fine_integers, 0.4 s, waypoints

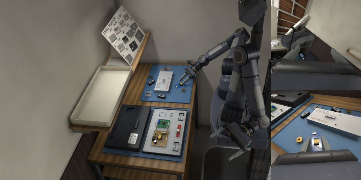R 405 -365 43, 70 43 -57, 52 -85 0, 39. L 115 466 373, 73 68 -7, 66 -67 35, 110. Base. Camera 140 1203 1370, 30 -70 -65, -95 -25 -17
40513,-36467,4251,-24878,-6964,-12966,3863,11483,46647,37254,-18044,-11186,-19328,11000,0,0,0

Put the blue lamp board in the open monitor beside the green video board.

41288,-36003,2431,-24896,-6961,-12968,3863,11444,46645,37261,-18040,-11197,-19330,11000,-10,-19,0
